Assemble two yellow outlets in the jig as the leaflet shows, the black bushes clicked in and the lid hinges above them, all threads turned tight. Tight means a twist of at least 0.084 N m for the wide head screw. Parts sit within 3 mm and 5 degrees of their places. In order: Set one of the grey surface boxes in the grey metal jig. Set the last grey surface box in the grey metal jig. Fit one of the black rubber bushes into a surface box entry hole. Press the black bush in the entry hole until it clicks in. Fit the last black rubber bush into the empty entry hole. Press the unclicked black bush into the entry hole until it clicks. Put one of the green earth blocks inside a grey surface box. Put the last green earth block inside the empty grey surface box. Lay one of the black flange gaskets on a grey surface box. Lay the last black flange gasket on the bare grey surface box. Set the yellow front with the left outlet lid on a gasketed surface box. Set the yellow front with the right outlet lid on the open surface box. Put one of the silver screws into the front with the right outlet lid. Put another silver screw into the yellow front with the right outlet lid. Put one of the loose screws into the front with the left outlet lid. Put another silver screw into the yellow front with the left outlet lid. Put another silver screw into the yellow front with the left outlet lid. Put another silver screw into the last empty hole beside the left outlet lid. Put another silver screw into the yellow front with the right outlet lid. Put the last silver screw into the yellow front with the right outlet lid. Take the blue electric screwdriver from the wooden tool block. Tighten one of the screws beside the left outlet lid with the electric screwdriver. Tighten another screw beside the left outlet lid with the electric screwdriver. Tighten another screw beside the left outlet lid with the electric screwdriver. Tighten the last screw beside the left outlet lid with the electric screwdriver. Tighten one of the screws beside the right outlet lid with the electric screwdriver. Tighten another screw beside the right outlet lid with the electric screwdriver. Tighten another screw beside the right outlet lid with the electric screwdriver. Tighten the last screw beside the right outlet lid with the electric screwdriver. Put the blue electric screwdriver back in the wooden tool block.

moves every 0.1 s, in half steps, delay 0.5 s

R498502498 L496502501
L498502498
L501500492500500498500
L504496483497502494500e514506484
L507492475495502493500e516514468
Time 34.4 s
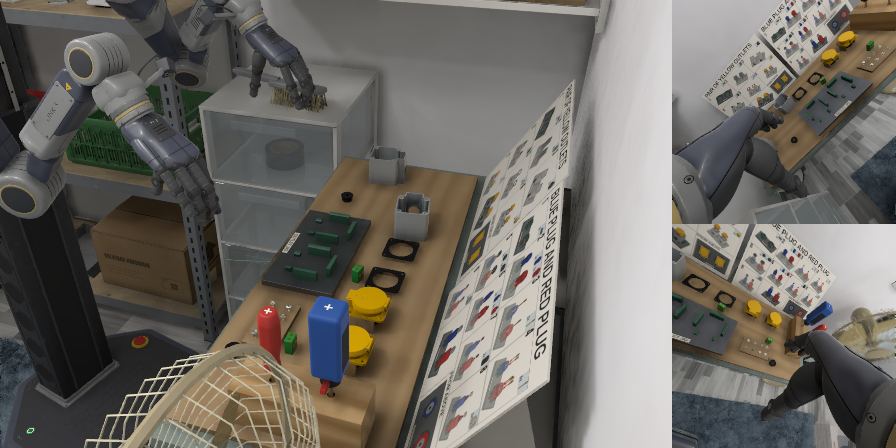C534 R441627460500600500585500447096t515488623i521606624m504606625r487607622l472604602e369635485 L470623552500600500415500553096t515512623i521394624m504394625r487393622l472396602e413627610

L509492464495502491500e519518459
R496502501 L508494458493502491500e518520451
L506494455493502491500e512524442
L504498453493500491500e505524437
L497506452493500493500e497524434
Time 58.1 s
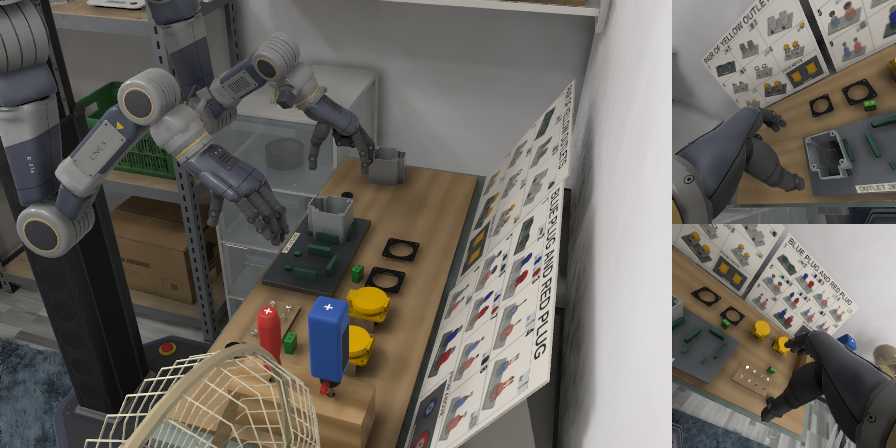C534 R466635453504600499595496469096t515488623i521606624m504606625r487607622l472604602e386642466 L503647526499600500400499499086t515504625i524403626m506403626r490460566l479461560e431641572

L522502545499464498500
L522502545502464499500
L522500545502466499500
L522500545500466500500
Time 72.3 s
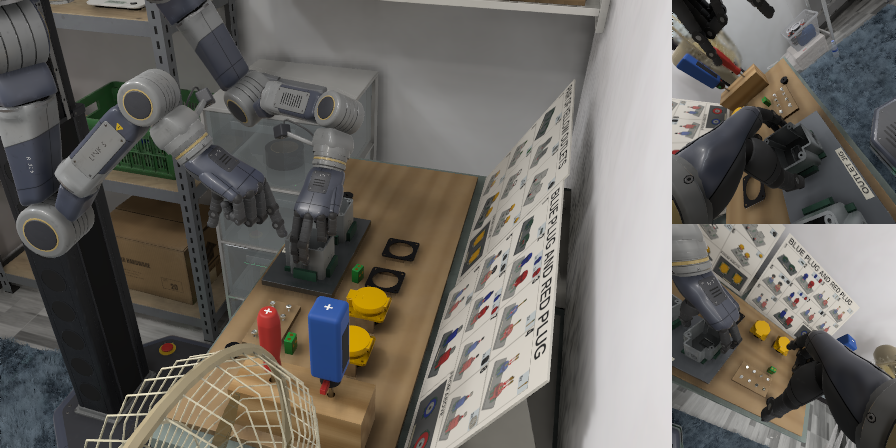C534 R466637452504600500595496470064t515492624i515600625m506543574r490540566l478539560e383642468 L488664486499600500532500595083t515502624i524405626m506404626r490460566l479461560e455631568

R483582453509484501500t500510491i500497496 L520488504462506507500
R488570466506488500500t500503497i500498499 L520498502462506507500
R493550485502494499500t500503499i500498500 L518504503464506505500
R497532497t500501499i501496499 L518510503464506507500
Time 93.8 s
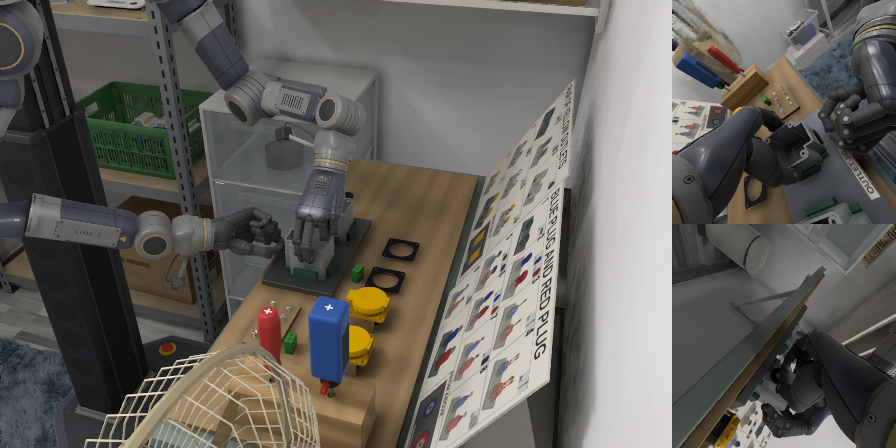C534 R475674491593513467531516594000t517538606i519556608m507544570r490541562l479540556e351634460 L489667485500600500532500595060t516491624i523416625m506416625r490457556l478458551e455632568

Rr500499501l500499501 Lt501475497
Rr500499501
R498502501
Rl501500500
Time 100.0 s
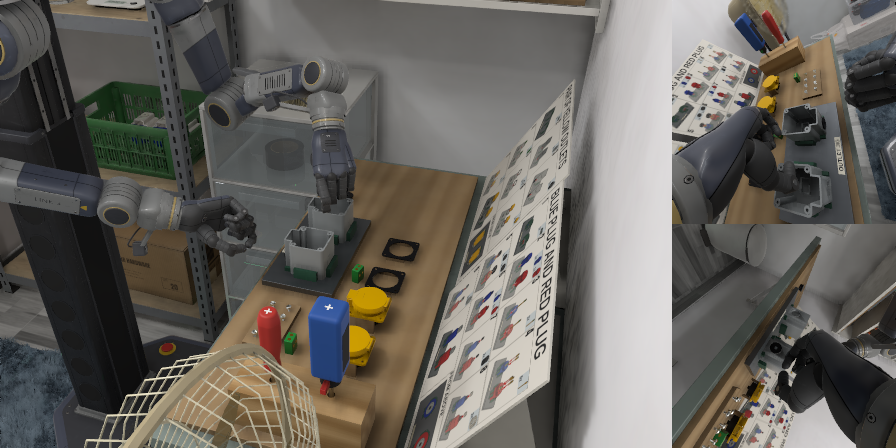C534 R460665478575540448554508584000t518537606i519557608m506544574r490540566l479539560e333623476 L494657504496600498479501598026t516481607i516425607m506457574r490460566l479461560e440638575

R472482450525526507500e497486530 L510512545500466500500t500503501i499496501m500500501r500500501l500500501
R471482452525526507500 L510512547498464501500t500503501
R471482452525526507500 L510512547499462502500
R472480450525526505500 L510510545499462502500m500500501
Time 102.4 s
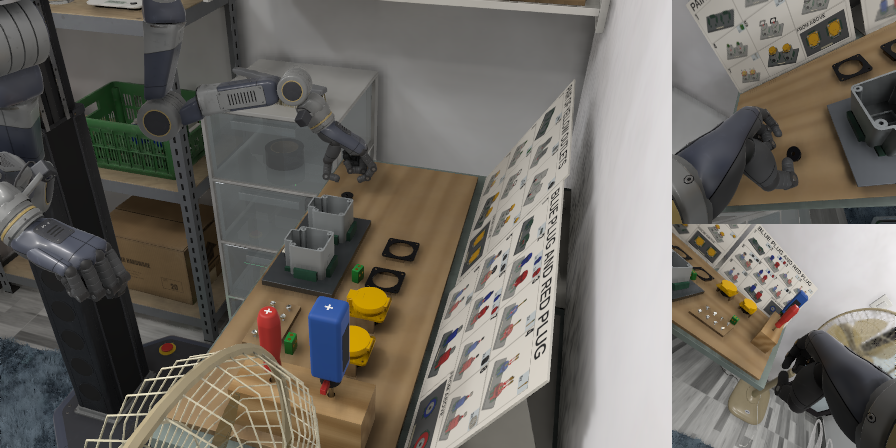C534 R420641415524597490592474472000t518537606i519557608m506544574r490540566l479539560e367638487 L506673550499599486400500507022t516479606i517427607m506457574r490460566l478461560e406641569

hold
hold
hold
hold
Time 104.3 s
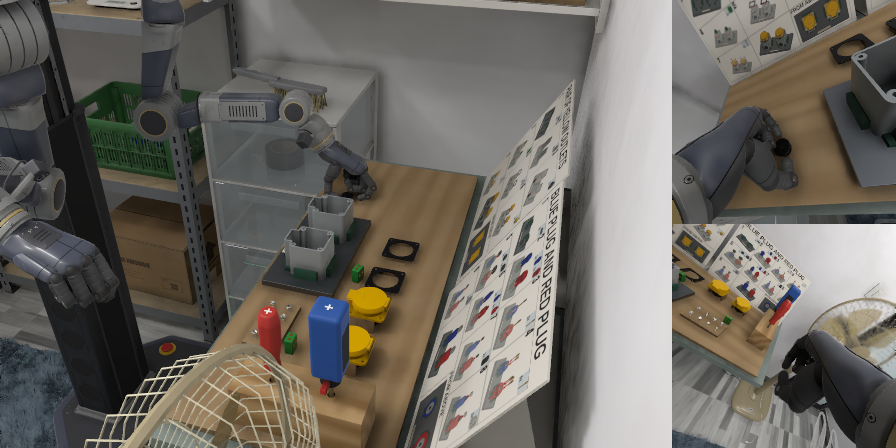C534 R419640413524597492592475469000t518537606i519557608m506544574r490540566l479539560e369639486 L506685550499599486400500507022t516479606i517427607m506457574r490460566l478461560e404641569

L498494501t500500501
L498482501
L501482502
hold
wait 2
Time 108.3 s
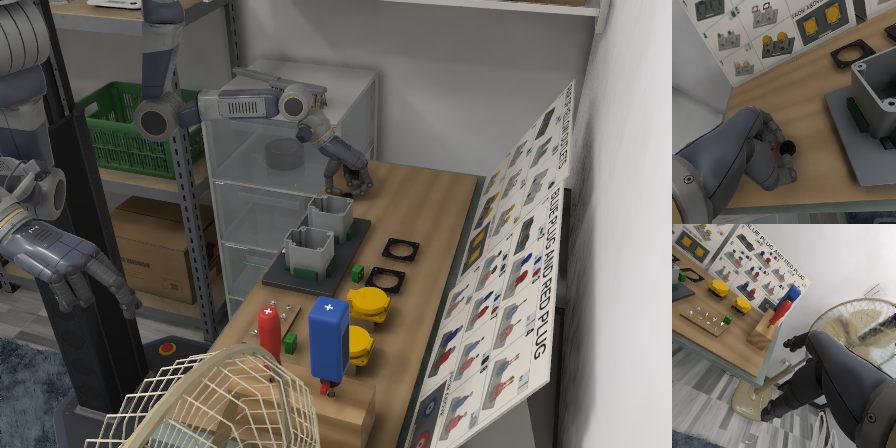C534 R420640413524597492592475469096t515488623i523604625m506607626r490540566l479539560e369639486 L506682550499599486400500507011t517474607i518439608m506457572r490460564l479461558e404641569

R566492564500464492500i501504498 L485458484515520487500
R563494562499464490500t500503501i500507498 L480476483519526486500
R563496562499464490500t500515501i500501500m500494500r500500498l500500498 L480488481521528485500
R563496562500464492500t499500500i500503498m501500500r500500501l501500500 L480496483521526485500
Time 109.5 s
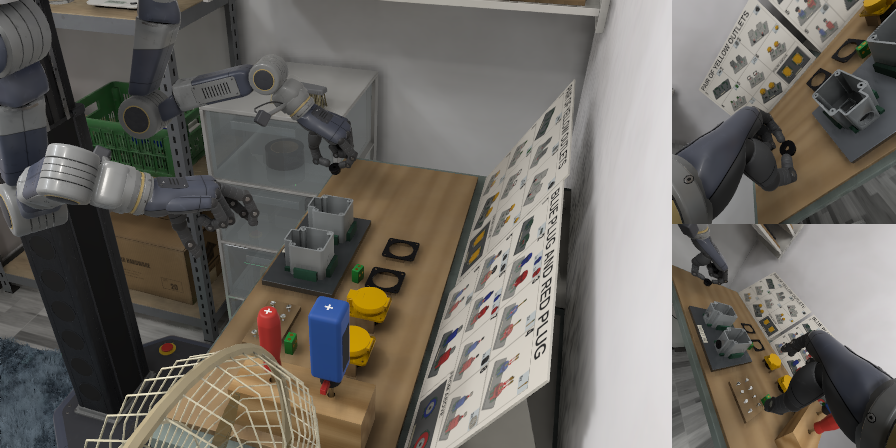C534 R461636452539591514581459541081t514499625i523595627m506595626r490540566l479539560e374641476 L499660543522597512413514546011t517474607i518439608m506457572r490460564l479461558e395639568

R564522560503464491500t500488499i501506498m500506500r500500501l500500501 L481504485519526486500
R564528560504464493500 L481504485520526483500
R565536562504464493500i501507498l500500502 L478504484520526483500
R567544561504466493500i500500499 L478504484519526486500
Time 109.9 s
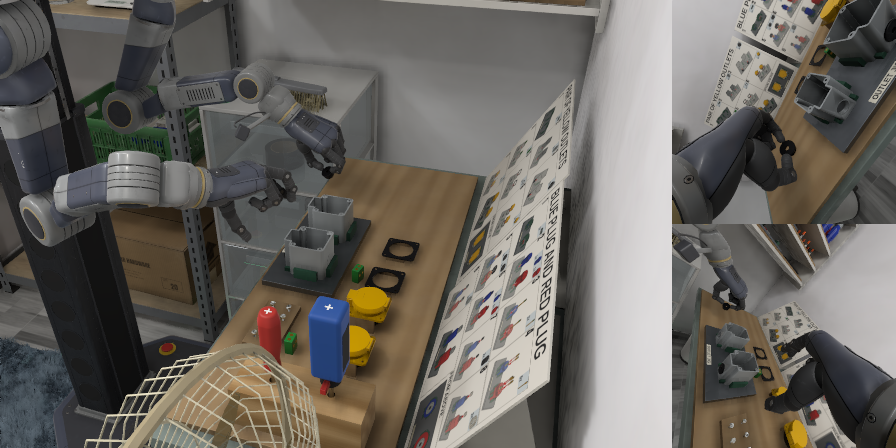C534 R478637468539588527562453563059t515516625i523592628m506586625r490540564l479539558e387642473 L495660539539590522428515568011t517474607i518439608m506457572r490460564l479461558e387636569

R566550559504466493500t500500499i499500500m501500500 L479504486521526485500
R561556557504466493500t500499500i500499499m500501500 L479504486520528483500
R556556552505470494500 L481504485518526484500
R541544540503478495500 L481504485519526486500
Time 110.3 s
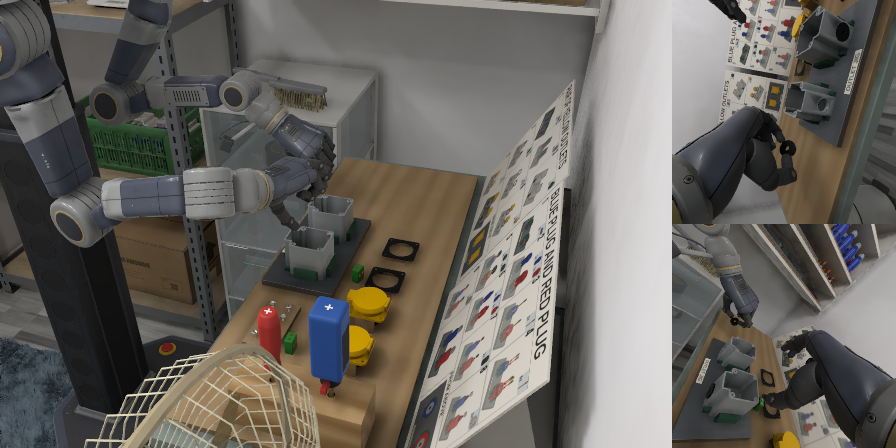C534 R493644482534585541539448576081t515499625i524597626m506595625r490540566l478539559e401640471 L491660535554580526445511583011t517474607i518439608m506457572r490460564l479461558e381633572

R526530523503486497500 L479506486520526483500
R512518513501494498500 L477508486518528482500
R504510505499498498500 L477510486516528483500
R501506502 L479512487513528481500
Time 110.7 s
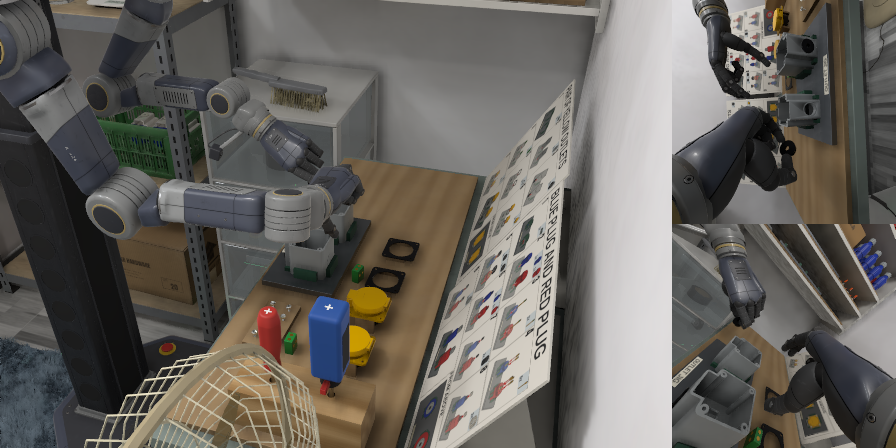C534 R505654493527582550519444581082t515498624i524595625m506595625r490540566l479539559e418634469 L488660532566570525461504592011t517474607i518439608m506457572r490460564l479461558e377630577

R500502500500500500500 L481514487511528480500
R500502500 L481516487508528479500
L479520487506528477500
L479522487504528478500
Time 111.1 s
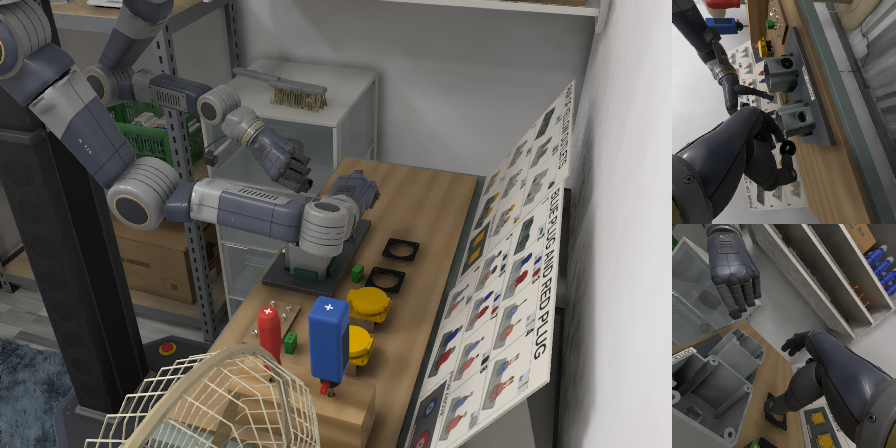C534 R509658497525581553512443581083t515498625i524595625m506596625r490540566l479539559e424630469 L484661528581556517484493598011t517474607i518439608m506457572r490460564l479461558e375628585

L482522489501528477500
L482526489499528477500
L484528488499528477500
L494528487499528477500
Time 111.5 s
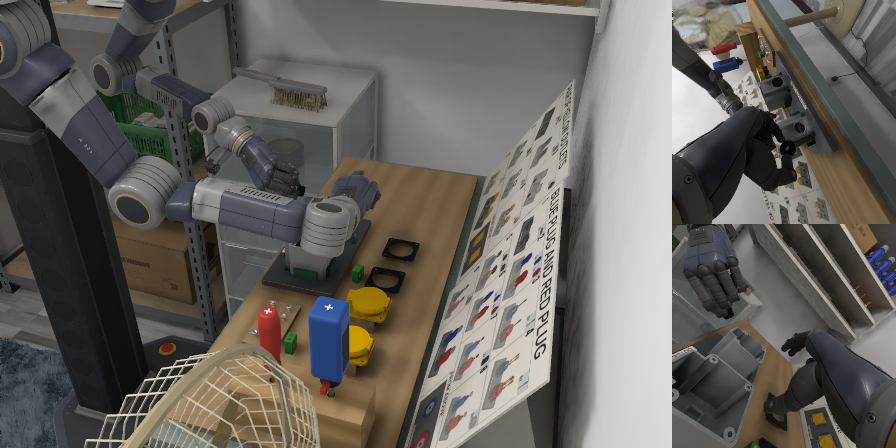C534 R509658497525581553512443581083t515498625i524595625m506596625r490540566l479539559e424630468 L481664525590543503502489599011t517474607i518439608m506457572r490460564l479461558e378625598

L504528486498524480500
L512522486498514488500
L517516488
L514510491
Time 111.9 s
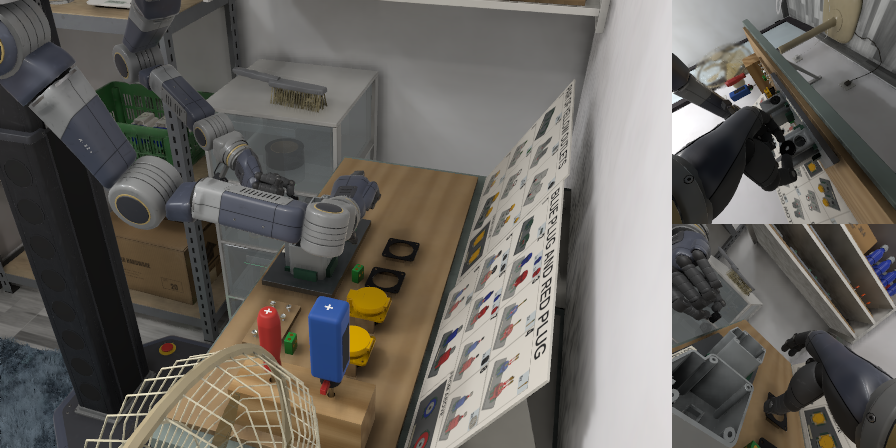C534 R509658497525581553512443581083t515498625i524595625m506596625r490540566l479539559e424630468 L477668522595527483521487597011t517474607i518439608m506457572r490460564l479461558e388624611

L507506496
hold
L498502501500502500500
hold
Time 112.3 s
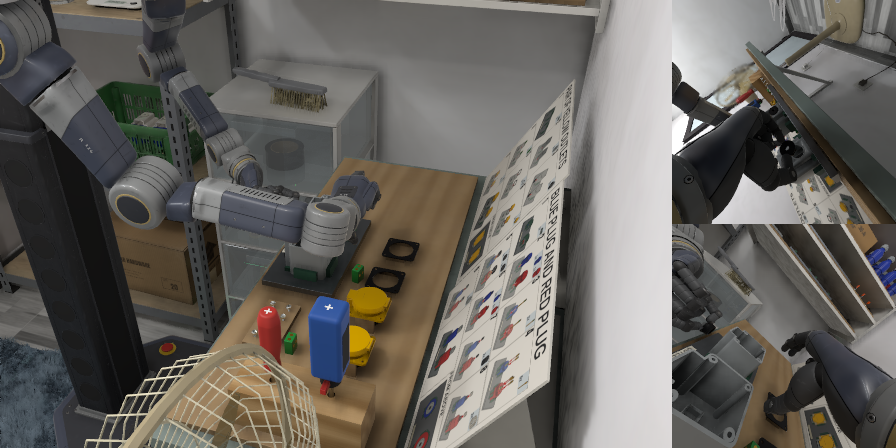C534 R509659497525581553512443581083t515498625i524595625m506596625r490540566l479539559e424630468 L480672519594517472531485594011t517474607i518439608m506457572r490460564l479461558e398626613

hold
hold
hold
hold
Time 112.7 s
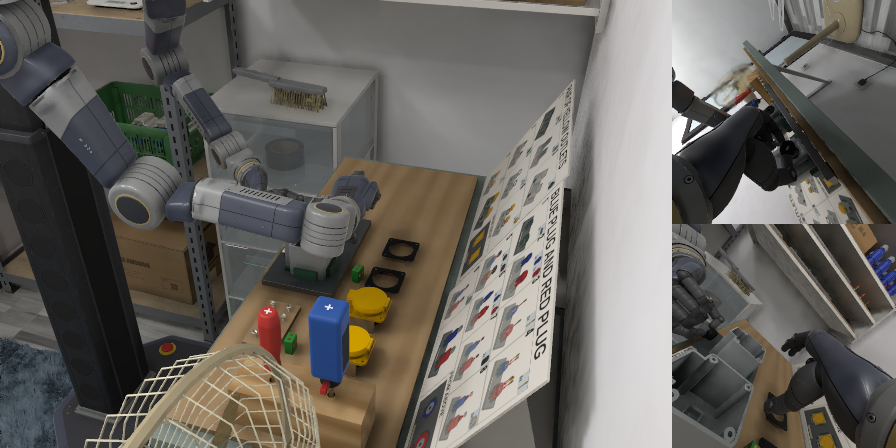C534 R509658497525581553512443581083t515498625i524595625m506596625r490540566l479539559e424630468 L481673518594517471531485594011t517474607i518439608m506457572r490460564l479461558e399627613

L503502497499500498500
L506502494499500496500
L508502493499500496500
L507504496499500496500
L503504497
L499502498499500498500
hold
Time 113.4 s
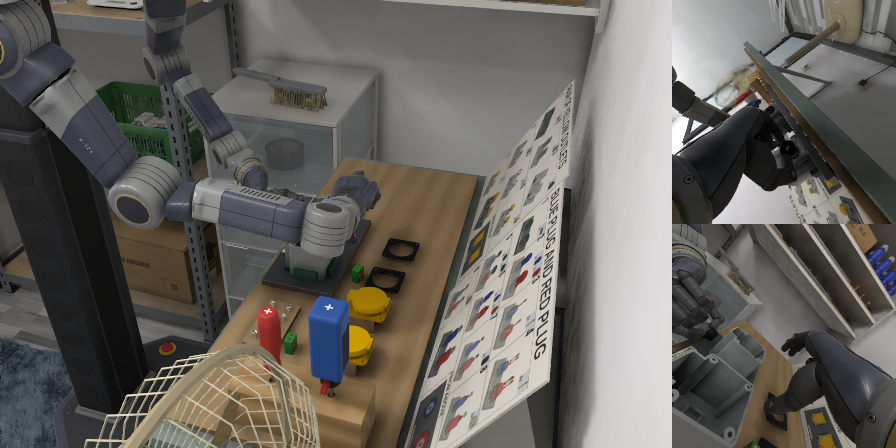C534 R509658497525581553512443581083t515498625i524595625m506596625r490540566l479539559e424630468 L482673518594516471532485594011t517474607i518439608m506457572r490460564l479461558e400627612

hold
hold
hold
hold
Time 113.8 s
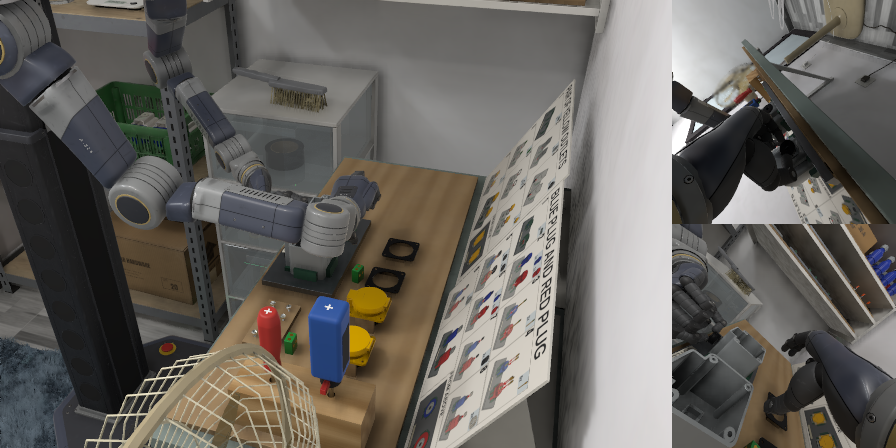C534 R509658497525581553512443581083t515498625i524595625m506596625r490540566l479539559e424630468 L484673517595514471531485594011t517474607i518439608m506457572r490460564l479461558e400628611

hold
hold
L500502500499502498500
L500502500499502496500
L500502500
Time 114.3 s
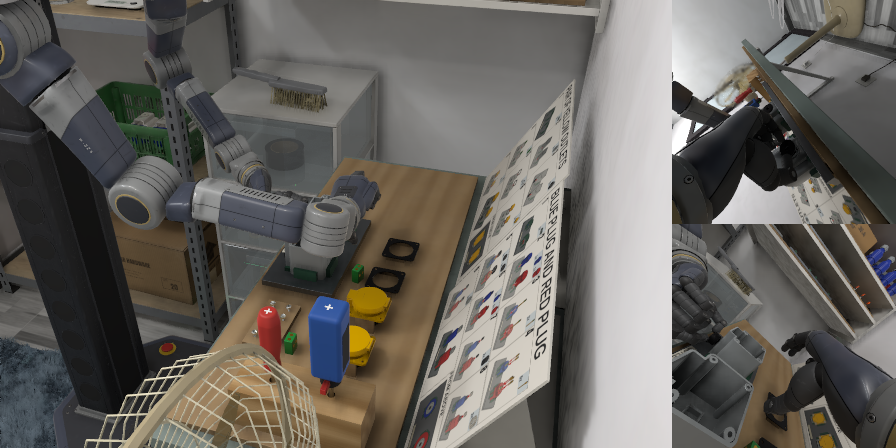C534 R509658497525581553512443581083t515498625i524595625m506596625r490540566l479539559e424630468 L484673517595514471531485594011t517474607i518438608m506457572r490460564l479461558e400628611

L500500500
L504500499
L508502498
L509502495
L509502495
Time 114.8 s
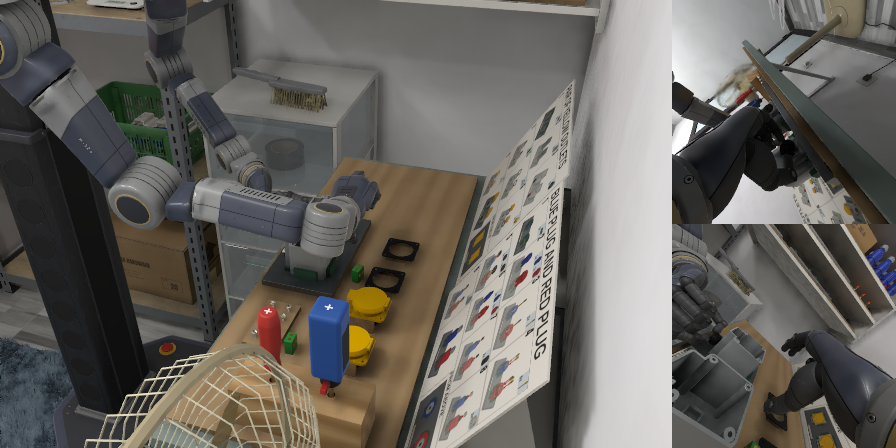C534 R509658497525581553512443581083t515498625i524595625m506596625r490540566l479539559e424630468 L484673517595512470532485594012t517474607i518438608m506457572r490460564l479461558e401628611

L507500496
L505500496
L504502499
hold
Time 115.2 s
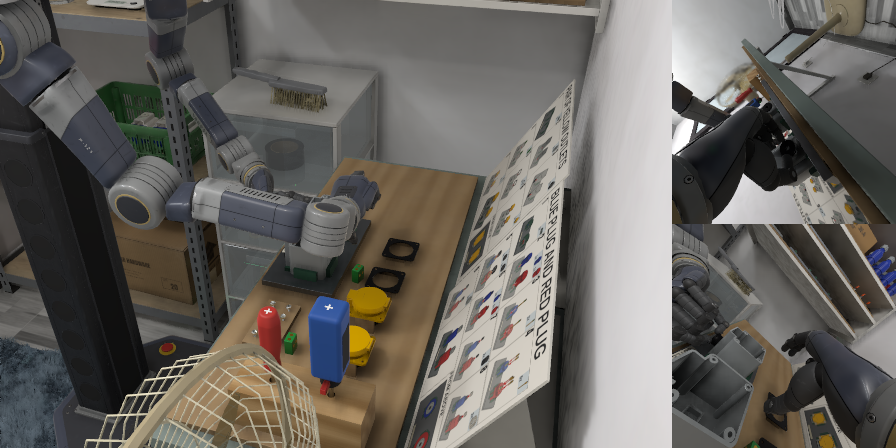C534 R509658497525581553512443581083t515498625i524595625m506596625r490540566l479539559e424630468 L485673517595512470532485594012t517474607i518438608m506457572r490460564l479461558e402629611

hold
hold
hold
hold
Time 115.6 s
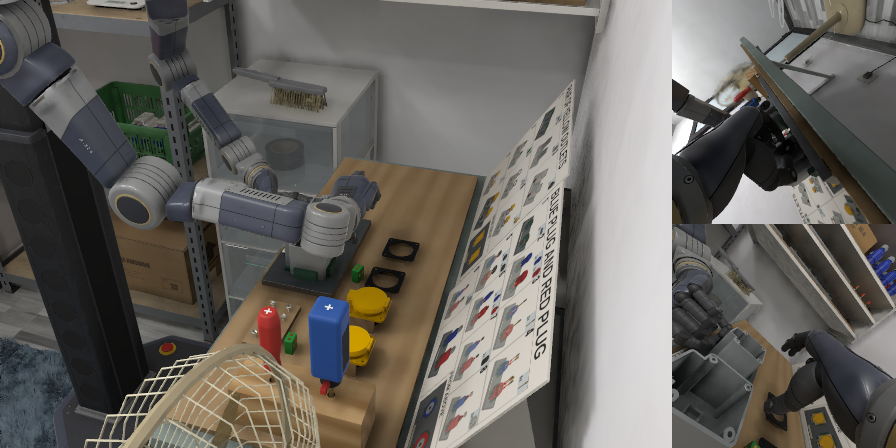C534 R509658497525581553512443581083t515498625i524595625m506596625r490540566l479539559e424630468 L487673516595512470532485594012t517474607i518438608m506457572r490460564l479461558e404629610

R491486513487502506500t500502500i500498500m500499500 Li500501500
R484474528475506514500t500508501i500495501m500496500r500500499l500500499 Lt501500500i500501500
R479474534471508515500t500502500i500498500m500498500r500501500l501500500 Lt500502500i500498500
R481482533469506516500t500499500i500501500m501500500r500500501 Lt500503500i500497500
R481492535470506518500m500501500r500500501l500500501 Lt499505500i499495500
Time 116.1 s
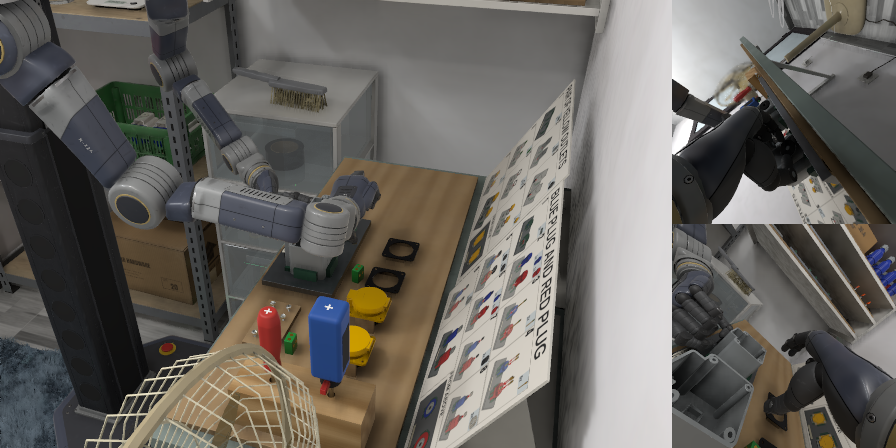C534 R509658497525581553512443581083t515498625i524595625m506596625r490540566l479539559e424630468 L487673516595512470532485594012t517475607i518438608m506457572r490460564l479461558e404629610

R481500535470506518500m500501500 Lt500501500i499494500m500500501r500500501
R481508533469506516500 Lt500498500l500500501
R481518533469508516500 Lr500500501
R482536531473506515500 L492500500r500500501
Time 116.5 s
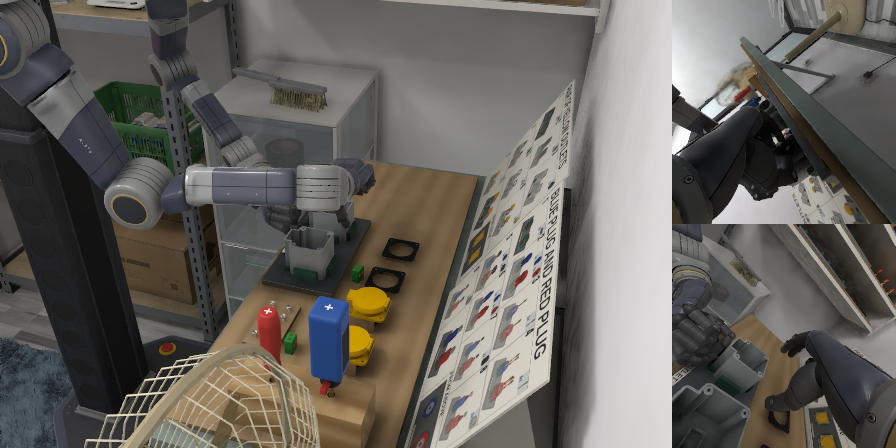C534 R505654503517593533521463591077t515501625i524593625m506593625r490540566l479539559e421632472 L487673516595512470532485594015t517476607i518436608m506457572r490460564l479461558e404630610

R486548523481504512500 L486500502m500499501
R491546511490504507500 L489502504t500500499
R495538504 L492502500
R498526499500500500500
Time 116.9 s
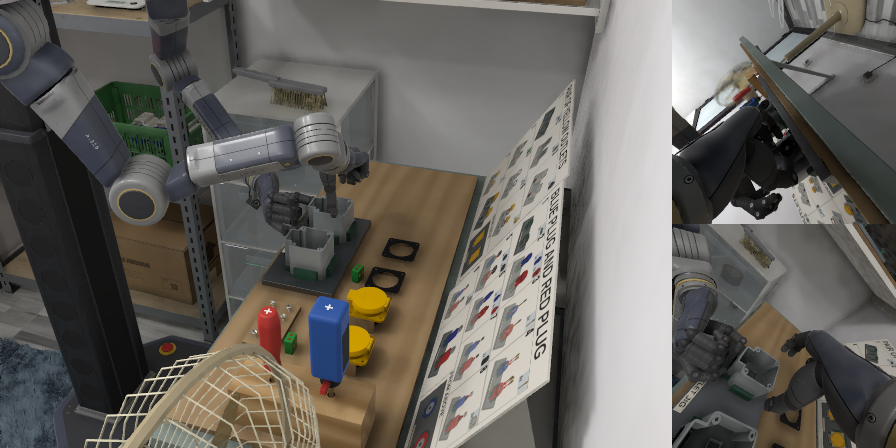C534 R501656510506599510529489595080t515500625i524594625m506594625r490540566l478539560e421632475 L488673516595512470532485594018t517476607i517430608m506457573r490460565l478461559e404630610

R499512498
R499506498 L498502501
hold
hold
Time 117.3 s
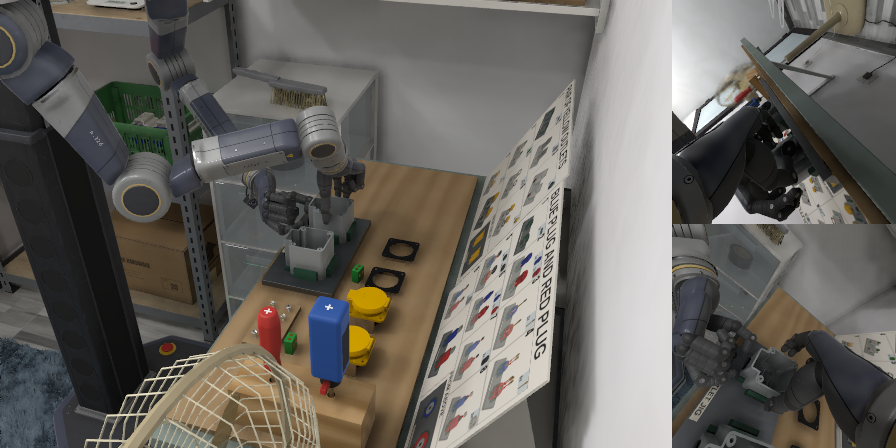C534 R499665513500600500532500595080t515499625i524594625m506594625r490540566l478539560e420632476 L486673516595512470532485594018t517476606i517430608m506456574r490460566l478461559e402629611

hold
hold
hold
R498500499 L497502497
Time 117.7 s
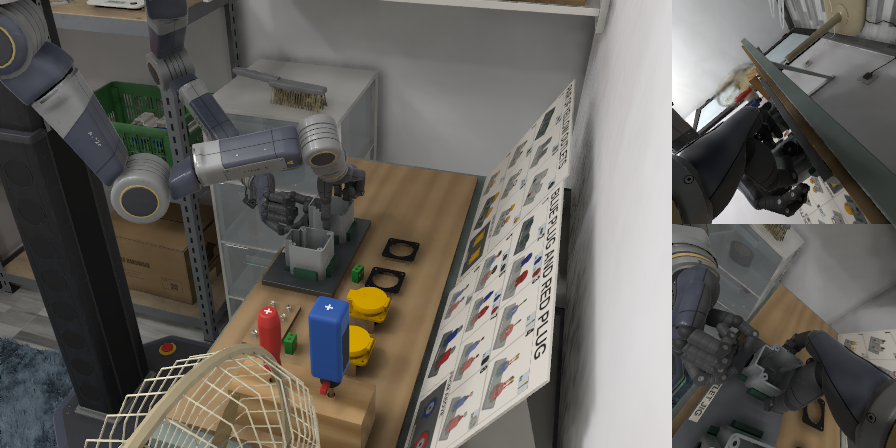C534 R499667513500600500532500595080t515499625i524594625m506594625r490540566l478539560e420632476 L485673517595512470532485594018t517476606i517430608m506456574r490460566l478461559e402629611

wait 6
Rt500506500i500491500m500492500 Lt501495500i501506499
Rt500510500i500488500m500488500
Rt500510500m500489500 Lt500496500
Rt500504500i500499500m500499500 Lt500498500i501505500
Rt500509500i499494500m500495499r500500499l501500499
Rt502529496i499484499m500485497r500500497l501500497 Lt500498500i500504500
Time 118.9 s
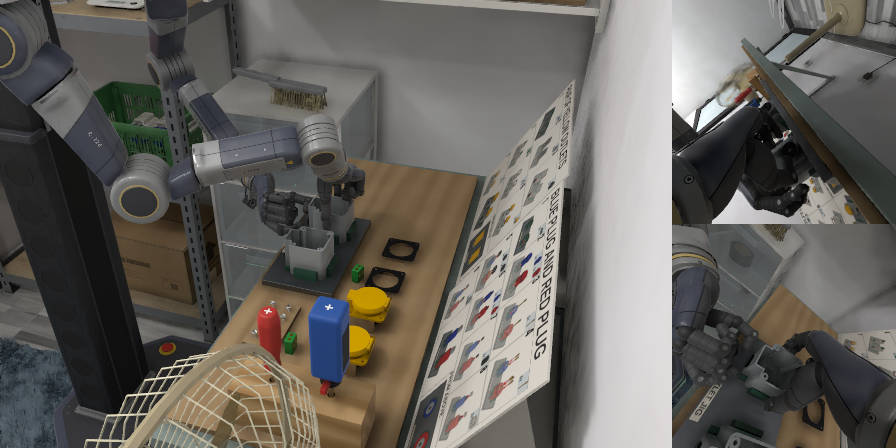C534 R499667513500600500532500595079t515500625i524594625m506594625r490540566l478539560e420632476 L485673516595512470532485594018t517476606i517430608m506456574r490460566l478461559e402629611

Rt504547488i498474496m499476493 Lt500497500i500505500
Rt504547487i498474496m499476493r500500497l501500497 Lt500497500
Rt504549484i498470494m499472492r500500497l501500497 Lt500496500
Rt504546486i498472495m499474493r500500497 Lt500496500
